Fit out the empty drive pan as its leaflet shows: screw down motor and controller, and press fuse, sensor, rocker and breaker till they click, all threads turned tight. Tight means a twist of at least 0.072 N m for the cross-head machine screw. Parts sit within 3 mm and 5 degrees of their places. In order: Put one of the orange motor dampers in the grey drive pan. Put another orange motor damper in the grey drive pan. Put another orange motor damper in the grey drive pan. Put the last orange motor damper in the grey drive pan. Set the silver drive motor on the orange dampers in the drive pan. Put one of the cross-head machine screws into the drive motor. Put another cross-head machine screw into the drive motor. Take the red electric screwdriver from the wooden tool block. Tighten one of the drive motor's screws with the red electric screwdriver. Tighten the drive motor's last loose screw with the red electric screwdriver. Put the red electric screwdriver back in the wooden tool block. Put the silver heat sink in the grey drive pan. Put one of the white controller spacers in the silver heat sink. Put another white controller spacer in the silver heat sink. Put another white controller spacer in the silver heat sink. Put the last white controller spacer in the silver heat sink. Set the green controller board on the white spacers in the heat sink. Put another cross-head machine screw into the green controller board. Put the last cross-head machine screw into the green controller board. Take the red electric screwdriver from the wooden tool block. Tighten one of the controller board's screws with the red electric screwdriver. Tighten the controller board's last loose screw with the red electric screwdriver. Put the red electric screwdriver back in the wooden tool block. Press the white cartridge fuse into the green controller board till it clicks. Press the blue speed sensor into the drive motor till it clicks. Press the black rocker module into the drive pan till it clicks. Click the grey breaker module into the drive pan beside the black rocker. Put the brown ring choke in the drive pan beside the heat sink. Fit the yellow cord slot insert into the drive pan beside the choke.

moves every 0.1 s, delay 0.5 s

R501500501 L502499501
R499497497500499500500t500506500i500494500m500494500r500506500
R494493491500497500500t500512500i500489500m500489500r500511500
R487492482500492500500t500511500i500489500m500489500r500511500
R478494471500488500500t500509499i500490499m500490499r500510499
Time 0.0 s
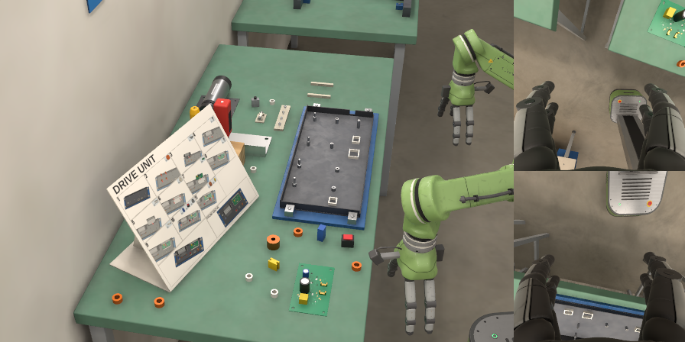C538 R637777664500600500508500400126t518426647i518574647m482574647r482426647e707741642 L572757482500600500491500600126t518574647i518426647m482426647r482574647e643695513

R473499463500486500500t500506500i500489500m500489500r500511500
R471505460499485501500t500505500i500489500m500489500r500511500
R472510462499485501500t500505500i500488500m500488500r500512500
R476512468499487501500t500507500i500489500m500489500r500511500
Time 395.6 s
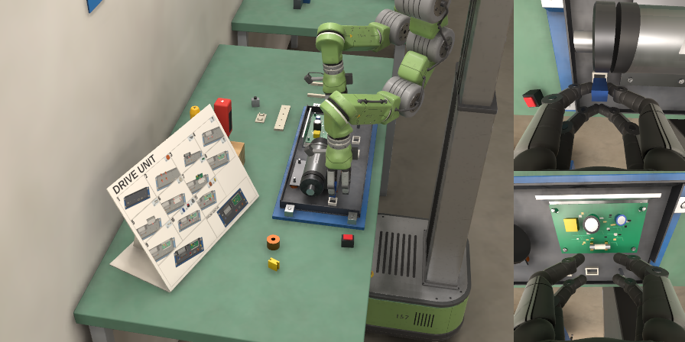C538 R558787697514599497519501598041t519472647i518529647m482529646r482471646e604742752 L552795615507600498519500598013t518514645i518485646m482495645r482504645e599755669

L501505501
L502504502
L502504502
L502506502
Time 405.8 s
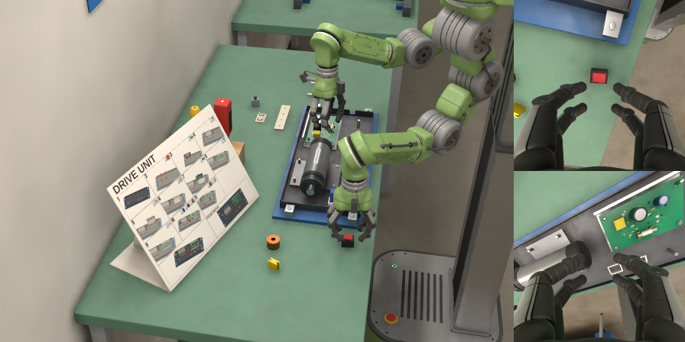C538 R544778677503600492559504580041t519472647i518529647m482529646r482471646e611737709 L555796573500600499600500495038t518527647i518473647m482473647r482527647e614752618

R479506527504508501500
R486504519503506502500
R492502511502504502500
R497501506
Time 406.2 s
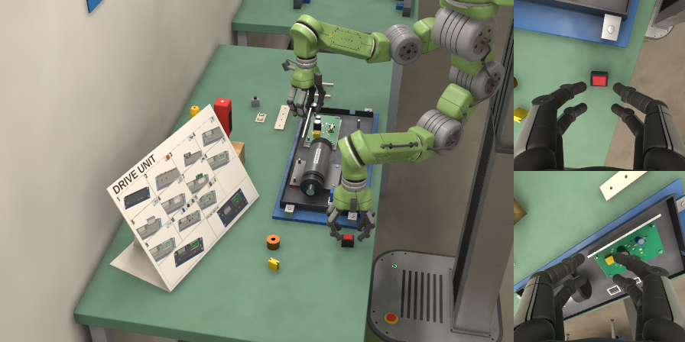C538 R529779693502600496570502571041t519472647i518529647m482529646r482471646e601736711 L555796573500600500600500494038t518527647i518473647m482473647r482527647e614752618

hold
hold
hold
hold
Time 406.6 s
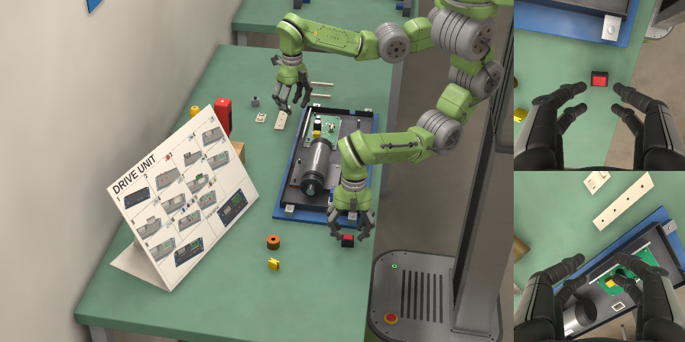C538 R522782702500600500577500564041t519472647i518529647m482529646r482471646e596736713 L555796573500600500600500494038t518527647i518473647m482473647r482527647e614752618

hold
hold
R501499500
hold
hold
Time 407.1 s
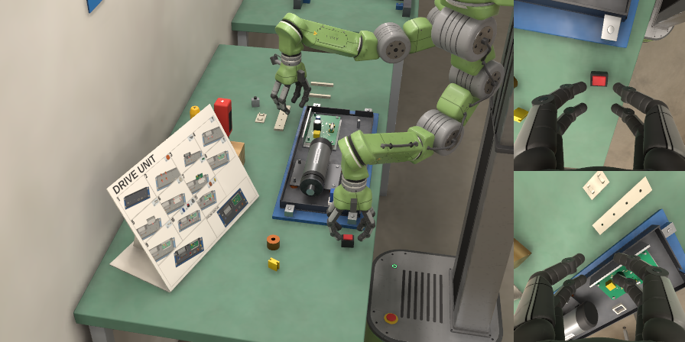C538 R521782702500600500577500564041t519472647i518529647m482529646r482471646e596736713 L555796573500600500600500494038t518527647i518473647m482473647r482527647e614752618

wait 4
L500506501500501500500e499508500
L500513501499502500500e500510500
L500517501499502500500
R501498500 L500516500
L501514500
L502509501
L502504501
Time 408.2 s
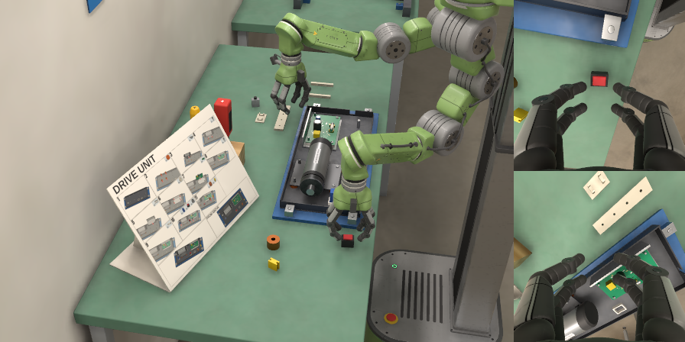C538 R521782702500600500577500564041t519472647i518529647m482529646r482471646e596737713 L554799573500600500600500492038t518527647i518473647m482473647r482527647e614754618

hold
hold
Lt500497500i500503500m500503500r500497500
Lt500491500i500509500m500508500r500491500
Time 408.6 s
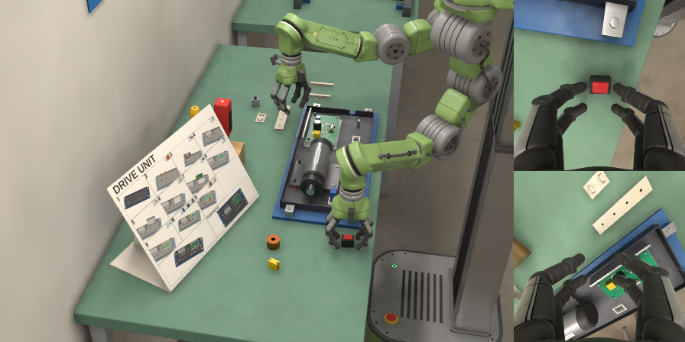C538 R521782702500600500577500564041t519472647i518529647m482529646r482471646e596737713 L554805573500600500600500491038t518527647i518473647m482473647r482527647e615757619

Lt500488500i500512500m500512500r500488500
Lt500495498i500507498m500507498r500493498
Lt500483493i500525489m500522490r500478490
Lt500471484i500542475m500535478r500464478
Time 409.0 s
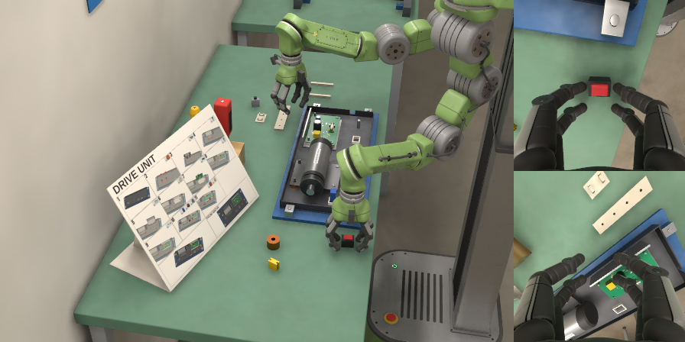C538 R521782702500600500577500564041t519472647i518529647m482529646r482471646e596737713 L554805573500600499600500492037t518526647i518474647m482474647r482527647e615757619

Lt500465480i500547468m500537474r500463474
Lm500528480r500472480
Lt500464480i500549467m500530480r500470479
hold
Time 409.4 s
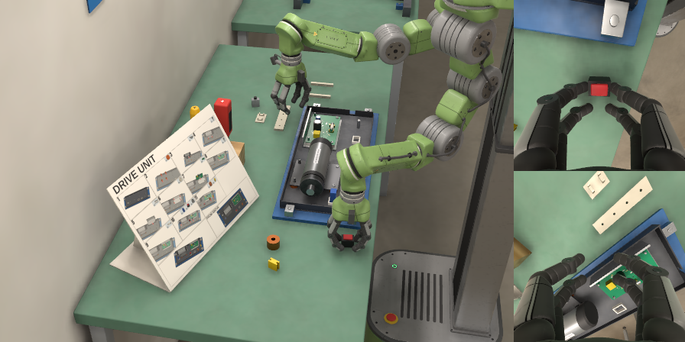C538 R521782702500600500577500564041t519472647i518529647m482529646r482471646e596737713 L554805573500600499600500492027t518521647i518479647m482487644r482513644e615757619

hold
L501493500
L500485500
L500476501
L497471503500501500500
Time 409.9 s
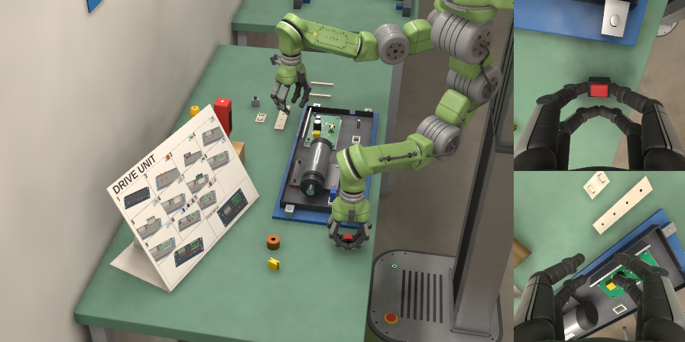C538 R521782702500600500577500564041t519472647i518529647m482529646r482471646e596737713 L554805573500600499600500492025t518520646i518479646m482495640r482505640e615757619

L482470508500503500500
L467472514500505500500
Re499501500 L460476522500505501500e476484492
L460481528500506501500
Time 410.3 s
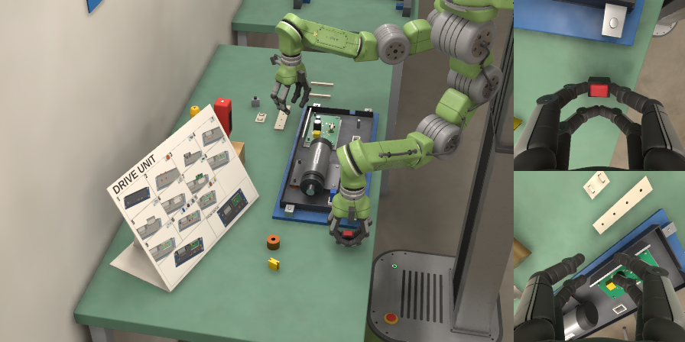C538 R521782702500600500577500564041t519472647i518529647m482529646r482471646e596737713 L554799573500600499600500492025t518520646i518479646m482495640r482505640e614755619

L463485533500506501500
L467487538500506502500
L472490543501507502500
L476492546501507502500
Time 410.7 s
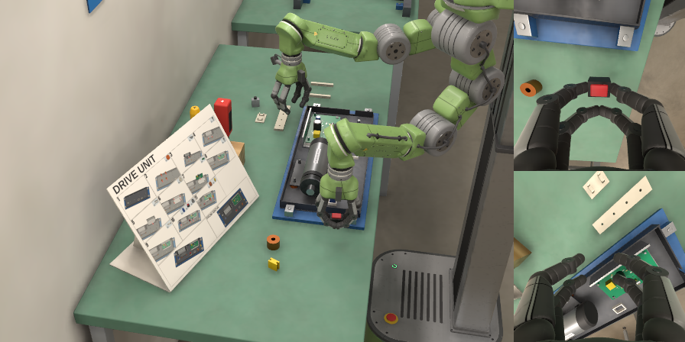C538 R521782702500600500577500564041t519472647i518529647m482529646r482471646e596737713 L542788579499600499599500486025t518520646i518479646m482496640r482505640e606748615

L481494548501507502500
L485496551501507502500
L490497552501507502500
L495497553502508502500
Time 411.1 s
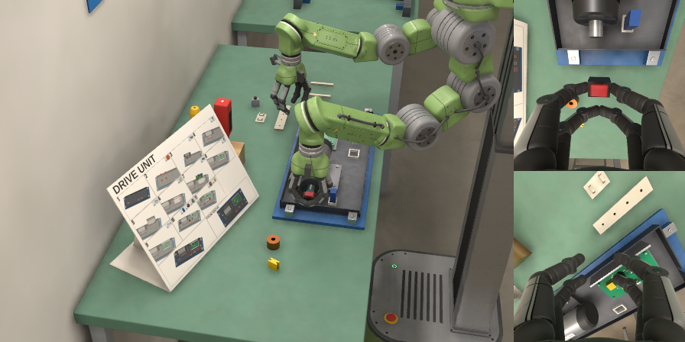C538 R521782702500600500577500564041t519472647i518529647m482529646r482471646e596737713 L526782595498600499597501476025t518520646i518479646m482496640r482505640e597745616

L499497553502508501500
L503496552501508501500
L508496552501509501500
L511496552502510502500
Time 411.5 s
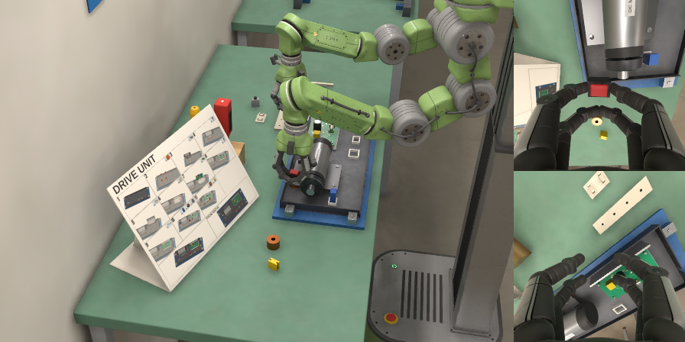C538 R521782702500600500577500564041t519472647i518529647m482529646r482471646e596737713 L519781616496600499594503466025t518520646i518479646m482496640r482505640e593746621

L515496550502512501500
L519496549502513501500
L524496547502515501500
L529497544502518500500
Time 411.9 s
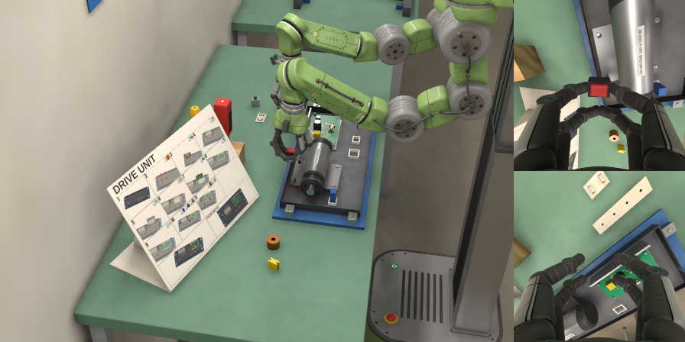C538 R521782702500600500577500564041t519472647i518529647m482529646r482471646e596737713 L519779640495600501589505454025t518520646i518479646m482496640r482505640e593746627

L535499539501522500500
L540503532501526499500
L543509523500531498500
L544514513499534498500
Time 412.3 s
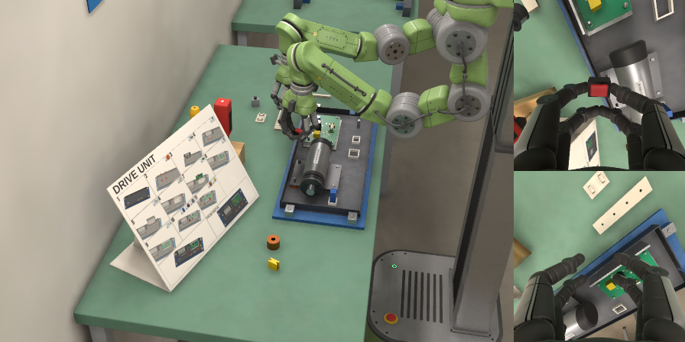C538 R521782702500600500577500564041t519472647i518529647m482529646r482471646e596737713 L528778664493600504576508435025t518520646i518479646m482496640r482505640e596747632

L542519503498535499500
L538522495497534499500
L531523491496531499500
L524521489496526499500
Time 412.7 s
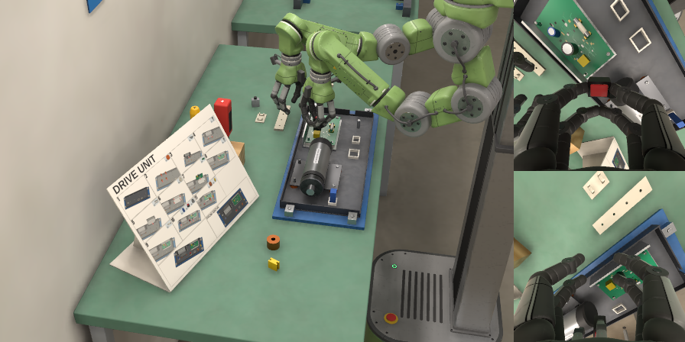C538 R522782702500600500577500564041t519472647i518529647m482529646r482471646e596737713 L543780676496600506548507413025t518520646i518479646m482496640r482505640e605748633

L516515491497518499500
L510509494499511500500
L505505497499505500500
hold
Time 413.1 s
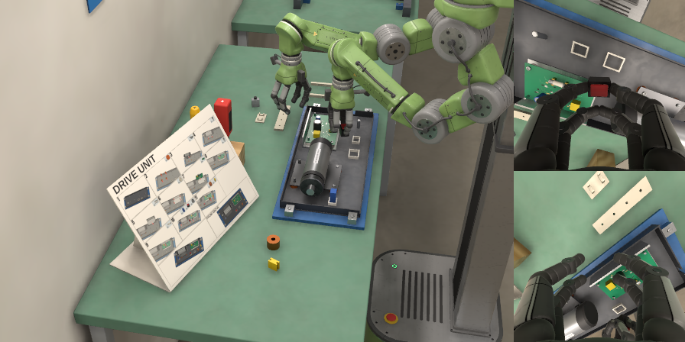C538 R522782702500600500577500564041t519472647i518529647m482529646r482471646e596737713 L559789675499600503500503400025t518520646i518479646m482496640r482505640e616750626

L501499500500500500500
L501499500
hold
hold
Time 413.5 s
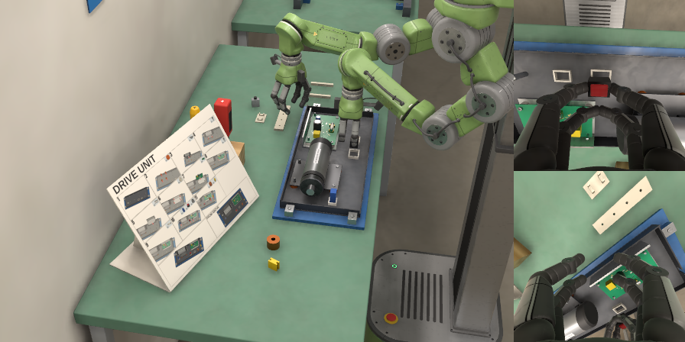C538 R521782702500600500577500564041t519472647i518529647m482529646r482471646e596737713 L564794672500600500481500402025t518520646i518479646m482496640r482505640e620751623

hold
hold
hold
hold
hold
L501500499
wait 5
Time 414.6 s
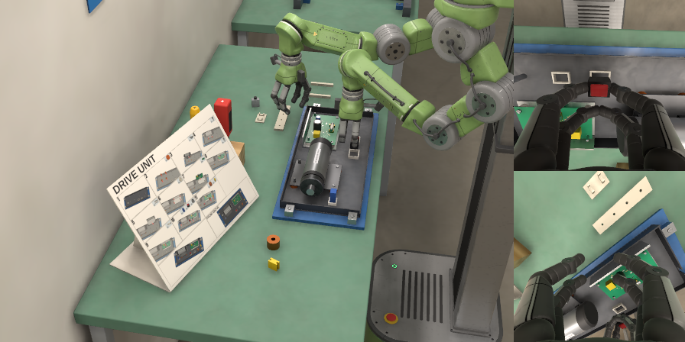C538 R521782702500600500577500564041t519472647i518529647m482529646r482471646e596737713 L564794672500600500481500402025t518520646i518479646m482496640r482505640e620751623

hold
L501501500
L500503500500500499500
L500504500
L501504500501500498500
L501504499
L501505499500500498500
L501505500
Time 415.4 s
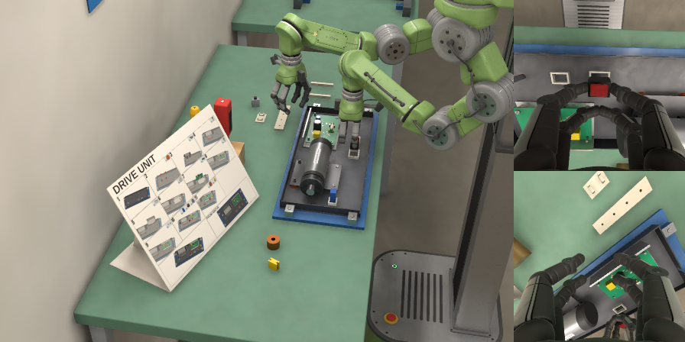C538 R521782702500600500577500564041t519472647i518529647m482529646r482471646e596737713 L564795672501600500481500402025t518520646i518479646m482496640r482505640e620752623

L500504500500500499500
L500504500501500499500
L501505500
L501505500500500499500t500465481
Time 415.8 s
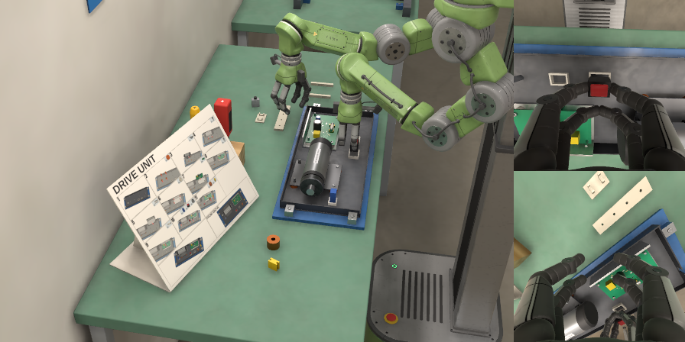C538 R521782702500600500577500564041t519472647i518529647m482529646r482471646e596737713 L564797672504600500481501402025t518520646i518479646m482496640r482505640e619752623

L501504500
L501504499
L502505499
L503505499
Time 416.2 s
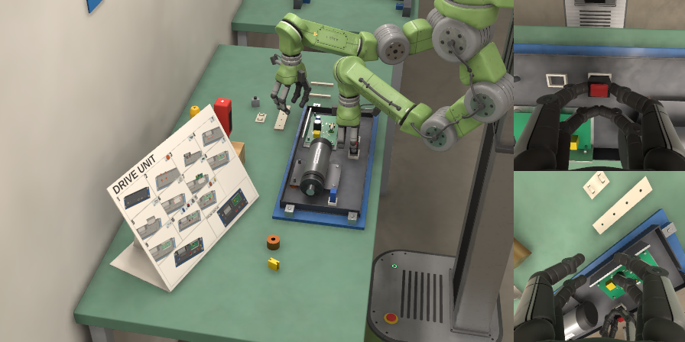C538 R521782702500600500577500564041t519472647i518529647m482529646r482471646e596737713 L564799672505600501481502402025t518520646i518479646m482496640r482505640e619753624

L503506498
L503507498
L501499500
hold
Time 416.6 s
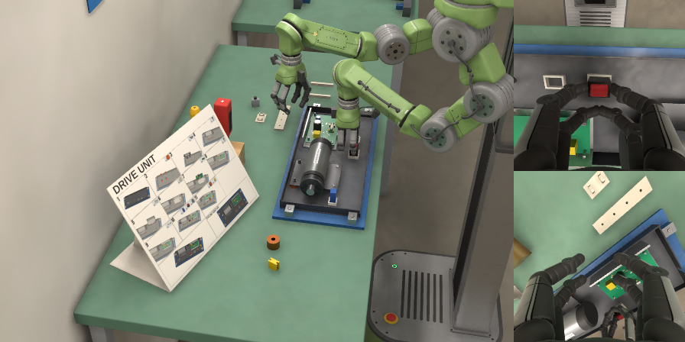C538 R522782702500600500577500564041t519472647i518529647m482529646r482471646e596737713 L564801672506600501481502402024t518520646i518479646m482496640r482505640e619754624

hold
L501499500
hold
hold
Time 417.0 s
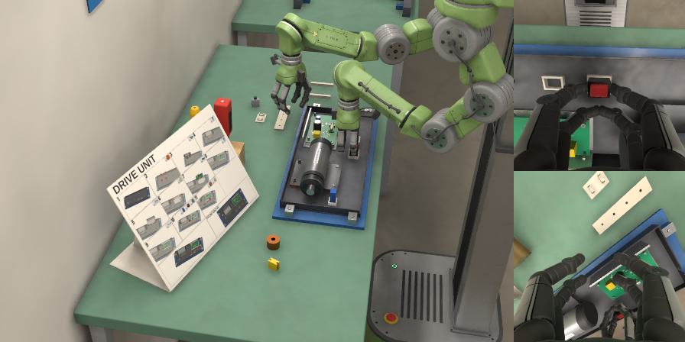C538 R521782702500600500577500564041t519472647i518529647m482529646r482471646e596737713 L564801672506600501481502402025t518520646i518479646m482496640r482505640e619754624

L501500500t501465481i499550466
L502502499
L502503499
L502505499
L502507499
L502509499
L503510499
L503510499
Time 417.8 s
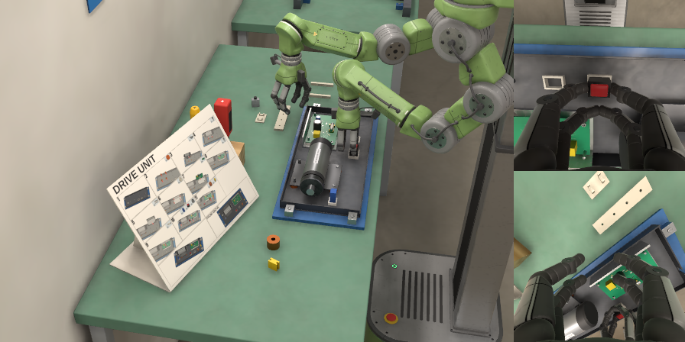C538 R521782702500600500577500564041t519472647i518529647m482529646r482471646e596737713 L564801672506600501480502402024t519520646i518479646m482496640r482505640e619754624

L502510499
L501499500t499464480i500549468
L501499499
hold
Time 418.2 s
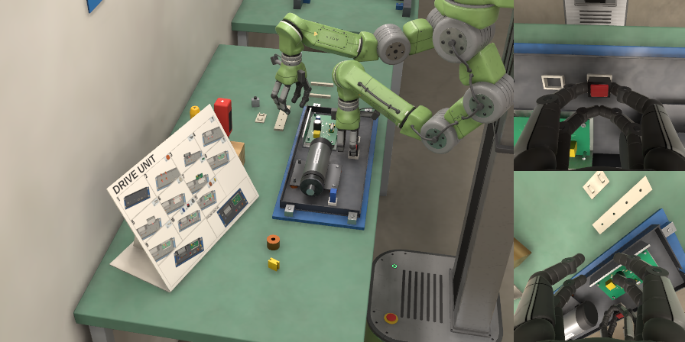C538 R522782702500600500577500564041t519472647i518529647m482529646r482471646e596737713 L564802672506600501481502402024t519520646i518479646m482496640r482505640e619755624

hold
hold
hold
L502501499
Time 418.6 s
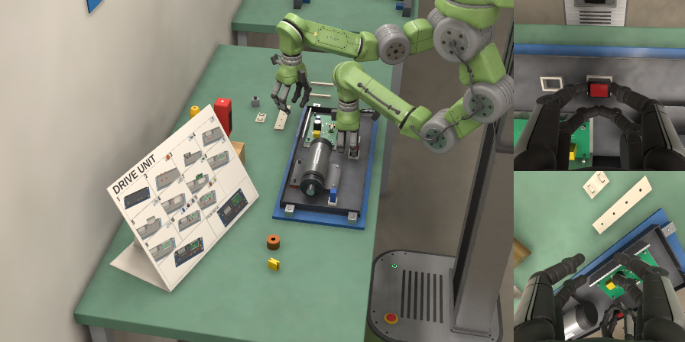C538 R521782702500600500577500564041t519472647i518529647m482529646r482471646e596737713 L564802672506600501481502402024t518520646i518479646m482496640r482505640e619755624

hold
hold
Lt500472487i500540478m500523485r500476485
Lt500490497i500515495m500509496r500491496
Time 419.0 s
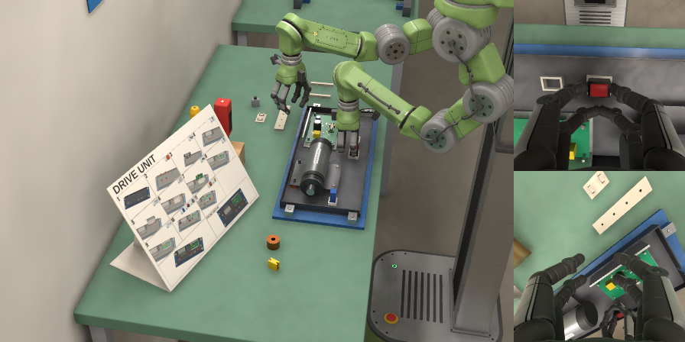C538 R522782702500600500577500564041t519472647i518529647m482529646r482471646e596737713 L564802671506600501481502402024t518519646i518479646m482496640r482505640e619755624

Lt500501500i500500501m500500501r500500501
Lt500501500i500499500m500499500r500501500
Lt500502500i500499500m500499499r500501499
Lt500502500i500499499m500499499r500501499
Lt500504500i500498500m500497500r500502500
Lt500502500i500498500r500502500
Lt500500499
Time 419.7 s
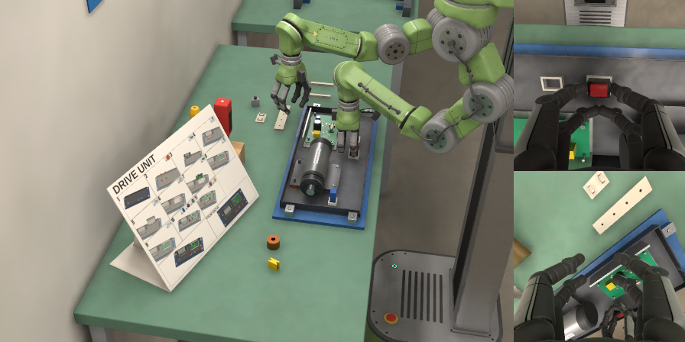C538 R521782702500600500577500564041t519472647i518529647m482529646r482471646e596737713 L564802671506600501481502402028t518521646i518477647m482494642r482507642e619755623

Lt500499500i500500499m500493502r500508502
Lt500500501i500501500m500489504r500512504
Lt500501501m500488504r500512504
Lm500490503r500509503
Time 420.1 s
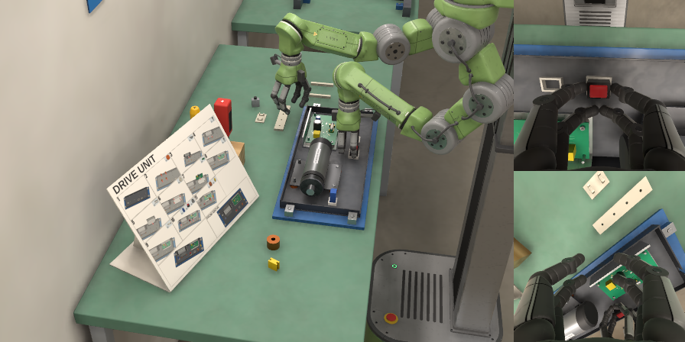C538 R521782702500600500577500564041t519472647i518529647m482529646r482471646e596737713 L564802671506600501481502402034t518524646i518474647m482492641r482508641e619755623

hold
Lr500503501
R501499501500501500500t500503500i500497500m500498500r500502500 L501498500
R499497503500505500500t500505500i500495500m500492500r500508500 L501493500
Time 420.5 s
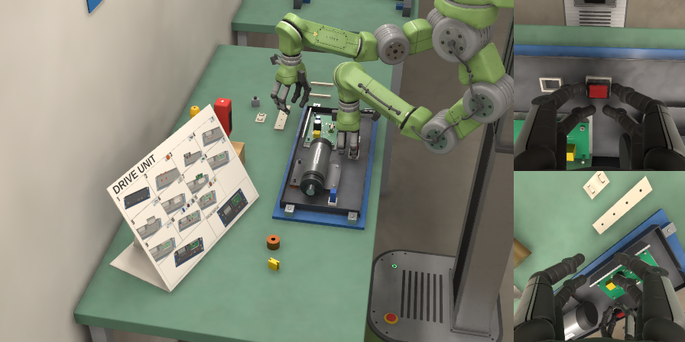C538 R521782702500600500577500564041t519472647i518529647m482529646r482471646e596737713 L564802671506600501481502402034t518524646i518474646m482483644r482517644e619755623

R496494507499510500500t500505500i500495500m500494500r500504500 L500486500
R492493513498518499500t500505500i500495500r500504500 L498476498502496500500
R488493519498525499500t500505500i500495500m500496500r500504500 L495468496504491500500r500501500
R486495522497530499500t500502499i500496499m500496499r500504499 L486464491506482500500m500499501
